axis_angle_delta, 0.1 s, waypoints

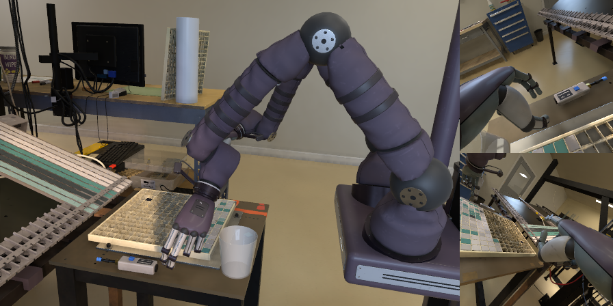R 625 -231 109, 36 42 -83, 53 63 56, 0, tips 27 84 95, 27 159 110, 5 31 67, -8 30 61, -22 30 56. L 571 263 46, 30 1 -95, 3 -100 0, 47, tips 15 -11 139, 24 -73 141, 6 -73 141, -9 -32 70, -22 -32 62. Camera 307 973 526, 19 -94 -29, -98 -21 5

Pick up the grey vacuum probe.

right position: -0.1 -0.1 0.0; rotation: -0.77 0.03 -0.64 0.2; thumb: 0.0 0.0 0.0; ring: 0.0 0.0 0.0; little: 0.0 0.0 0.0
left position: 4.6 0.7 0.2; gripper: 4.6; thumb: 0.0 -0.1 0.1; index: 0.0 0.0 0.0; middle: 0.0 0.0 0.0; ring: 0.0 0.0 0.0; little: 0.0 0.0 -0.2
